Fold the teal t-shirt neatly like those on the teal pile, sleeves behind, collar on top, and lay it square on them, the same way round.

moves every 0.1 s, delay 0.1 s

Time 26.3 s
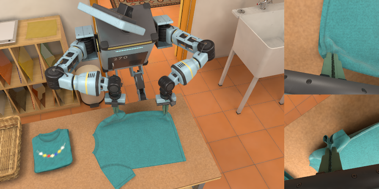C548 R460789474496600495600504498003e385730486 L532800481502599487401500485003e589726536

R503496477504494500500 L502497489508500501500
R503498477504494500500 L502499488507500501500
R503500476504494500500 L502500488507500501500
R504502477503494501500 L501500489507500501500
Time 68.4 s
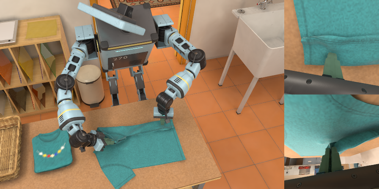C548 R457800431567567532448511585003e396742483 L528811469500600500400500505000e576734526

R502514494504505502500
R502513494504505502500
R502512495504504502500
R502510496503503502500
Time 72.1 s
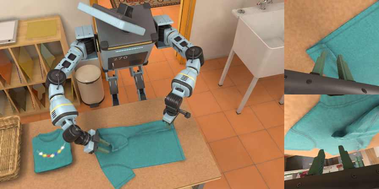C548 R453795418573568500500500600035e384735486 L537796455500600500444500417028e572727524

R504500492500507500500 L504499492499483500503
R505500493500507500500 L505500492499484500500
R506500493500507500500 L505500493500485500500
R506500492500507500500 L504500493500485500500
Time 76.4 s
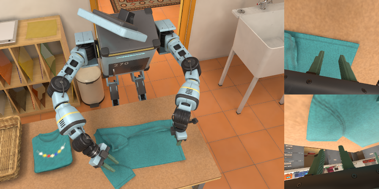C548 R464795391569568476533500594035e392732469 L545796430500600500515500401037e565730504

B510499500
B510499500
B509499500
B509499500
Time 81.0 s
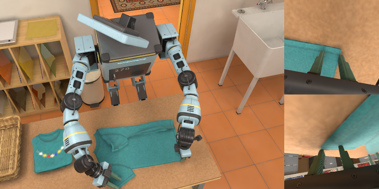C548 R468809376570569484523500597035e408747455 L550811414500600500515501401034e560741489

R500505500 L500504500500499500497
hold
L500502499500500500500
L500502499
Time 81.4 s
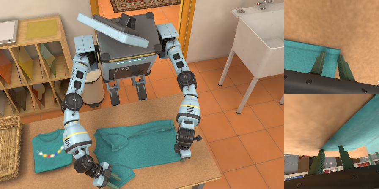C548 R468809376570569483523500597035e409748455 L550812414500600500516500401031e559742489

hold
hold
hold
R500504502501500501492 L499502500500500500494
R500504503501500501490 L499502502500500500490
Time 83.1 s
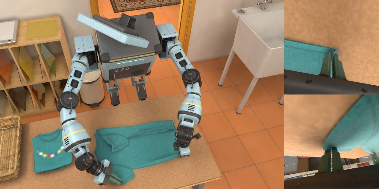C548 R469809379570569483523500597005e404745455 L549811417500600500515500401006e565740491

hold
R500504502501499500500 L500502501501500500500
hold
hold
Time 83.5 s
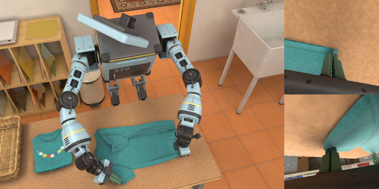C548 R469809379571569483523501597002e403745455 L549812417500600500515500401004e566740491

hold
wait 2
R500496502496495502500 L500499501499500500500
R500489502492489502500 L500496501497500500500
R500484501490487502500 L501494501497500500500
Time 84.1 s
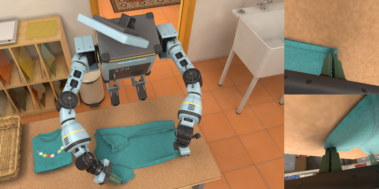C548 R469808380571569484517505598002e403745455 L549811418500600498515498401004e566739491

R500484503489487501500 L500494500497500499500
R499486504489487501500 L500495501497500499500
R498487505489488501500 L500496501497500500500
R499487506489488501500 L500495501496500500500
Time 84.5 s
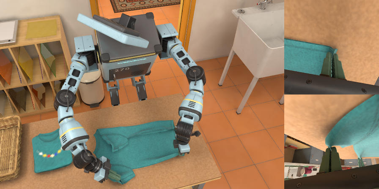C548 R469801381572568487497521598002e401742455 L549809418501600494515493401004e571736493

R499487506490487501500 L500495502496500499500
R499487507490487501500 L500496502497500499500
R499487508489488500500 L499496503497500500500
R498488509489488500500 L499495503497500500500
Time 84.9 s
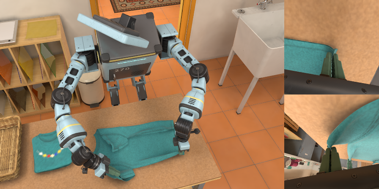C548 R469795384573567490478536591002e397739456 L549807419502599488516488402004e575733495

R498488510490487500500 L500496503497500499500
R498489511490487500500 L500497503497500499500
R498490512489488501500 L499496503496500500500
R498489512489488500500 L499496503496500500500
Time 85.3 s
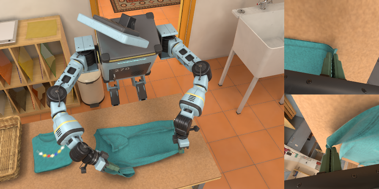C548 R468791389575566494462550578001e391737458 L549805420503599483515483403004e578731497

R498490512490488500500 L500497503497501500500
R499495507494493500500 L500498502
hold
L500500500
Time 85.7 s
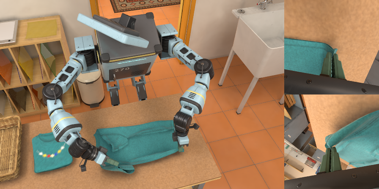C548 R467787392575566495452559565001e387735459 L549804421503598480515480403004e581729499

hold
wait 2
R499496506495494500500 L500499502498500499500
R498493512490489500500 L499497503497500499500
R497491515489488499500e487493506 L499496504496500500500
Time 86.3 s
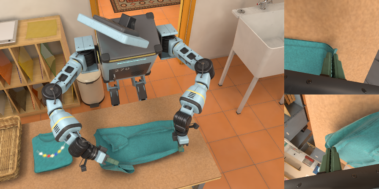C548 R467786394575566497449562559001e386735460 L549803422503598478514478404004e582729499

R497492515489488499500e487496506 L499497505497500500500
R497493515489487499500e488498506 L500498504497500499500e504492503
R497495516489487500500e488499506 L499498504497500499500
R497494516489488499500 L499497505496500499500
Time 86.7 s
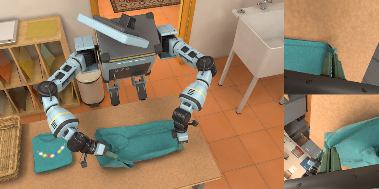C548 R465783401576564500440571537001e380734462 L548802423504596473514473405004e584726501

R497495516489488499500 L499498505496500500500
R497495516489488499500 L500498505497500500500
R498496516489488499500 L499499505497500500500
R497498516489488498500 L499499505497500499500
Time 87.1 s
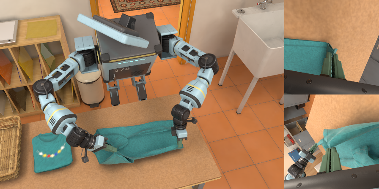C548 R464781408577564503437576513001e374734465 L548801426505595468514468406004e587724503

R497498517489488498500 L499499505497500499500
R497499517489488498500 L499499504496500500500
R498499516489487498500 L499499504496500500500
R497501516489488499500 L499499505497500499500
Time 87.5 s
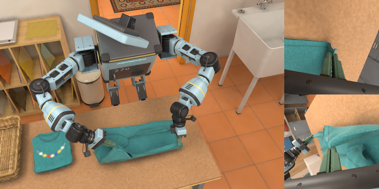C548 R463780415578562507439578487001e369735468 L547801428505593463514463408004e589723505

R497501517489488498500 L500500505497500499500
R497501516489488497500 L500500505496500499500
R497503516490488498500 L499500505496500500500
R497504516489488498500 L499501505497500500500
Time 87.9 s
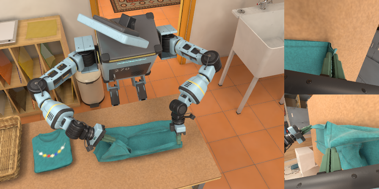C548 R462781423578561511446575463001e365737471 L547801430506591458513458410004e591722507

R497504515489488497500 L499501504497500499500
R497505514489488497500 L499501504497500499500
R498505514489488497500e493501506 L499501504496500500500
R498506514489489497500 L499502504496500500500
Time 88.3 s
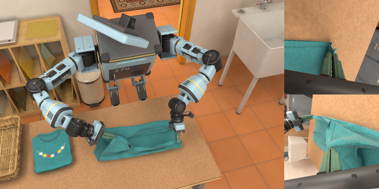C548 R460783429578561515457569442001e362739473 L547801432507588454513453412004e592722508

R498506514489489497500 L499502504497500499500
R498507513489488497500 L500502504497500499500e501499501
R497508512489488497500 L500503504497500500500e502499502
R498509512489488496500 L500503503496500500500
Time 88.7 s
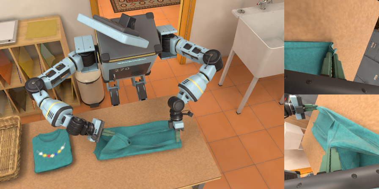C548 R459786435578560518472559424001e360741476 L546802434508586449513449415004e593722509

R498510511489489496500 L499503504496500499500
R498510510489489496500 L499502503497500499500
R498511509489489496500 L499503503497500500500
R499511508489489496500 L500504503496500500500
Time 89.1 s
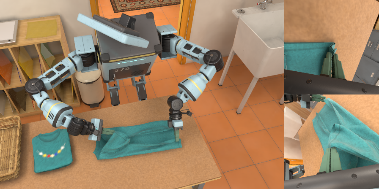C548 R458790440578558522490546412001e358744477 L546803435508583445512444418004e595723510

R499511508489489496500 L500504503496500499500
R499511507489488496500 L500503502497499499500
R499511505490489496500 L500503501497500500500
R499507503494494497500 L500502501498500500500
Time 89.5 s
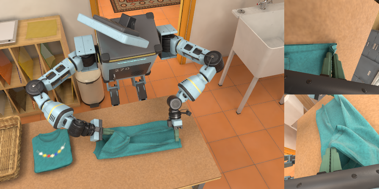C548 R458795443577558526509531405001e358747478 L546805436509580441512440421004e596725511

R500502502
hold
hold
hold
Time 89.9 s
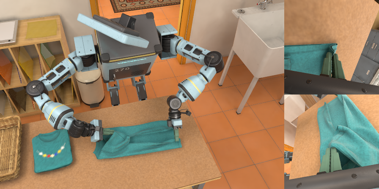C548 R458796444578557526513527405001e358748478 L546805437509579440512439421004e596726511

hold
R500502502498498499500 L500501500499500500500
R499504505495495498500 L500502500
R499506507494494498500 L500503501498500499500
R499508508493493497500 L500503501497500499500
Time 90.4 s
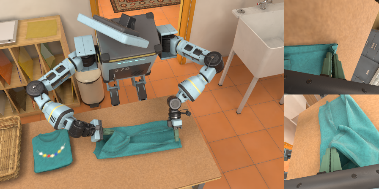C548 R458798445577557527518522404001e358749479 L546806437509579439512438422004e596726511

R499509508492492496500 L500503502497500500500
R499510507492492496500 L500503502497500500500
R500511507492492497500 L499503501
R500512506493493497500 L499503501498500499500
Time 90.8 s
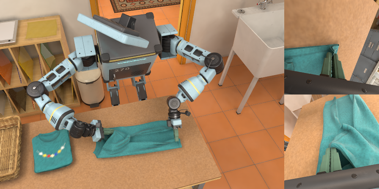C548 R457802449577556530530510405001e357751480 L546807437510576436512435425004e597728512

R500511505494494497500 L500502501498500499500
R500508504495495498500 L500502501498500500500
R500505502497497499500
hold
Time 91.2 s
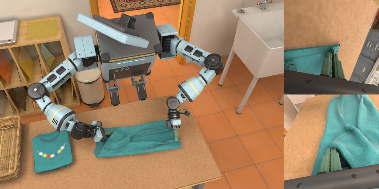C548 R457806451576556532538500408001e358754480 L546808438510574434511433427004e597730512

hold
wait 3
R499500502500500500511 L501499499500500500510
R498500504500500500519 L501498498500500500513
R498500504 L500498497
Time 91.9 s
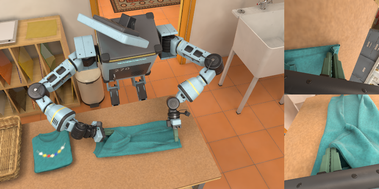C548 R457806451576556532538500408006e358754480 L546808438510574434511433426007e597730512

R499500504 L500498497
R499500502
L500499501
R495499500 L499500507
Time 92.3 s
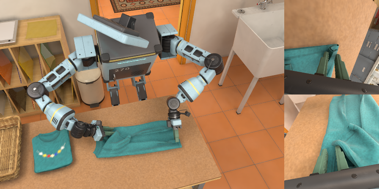C548 R457806452576556532538500408020e357754481 L546807437510574434511433427017e597730511

R490497500 L497500514e504497504
R487496500 L496499519e505497505
R485495500e492493507 L497498521500500500503e506498506
R487493501 L498495523
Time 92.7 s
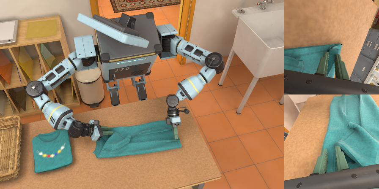C548 R453805452576556532538500408020e355753483 L545807442510574434511433427017e598729513

R489491501499501501504 L499488523
R491490502499503504500 L501484519502500500500
R492487502498504505504 L503481513504500500505
R492486502498504505500 L504482508507500501500
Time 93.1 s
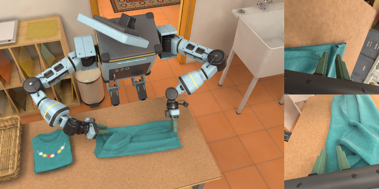C548 R448801453576558530536500407024e351749486 L545802452510575435511434426020e602727517

R493484502498504505503 L505484505510500501504e502479508
R494482502499504505500 L505485503511500502500e500478507
R495482502499503505500 L504487502510500502500
R496482501499503504500 L504489501509500501500
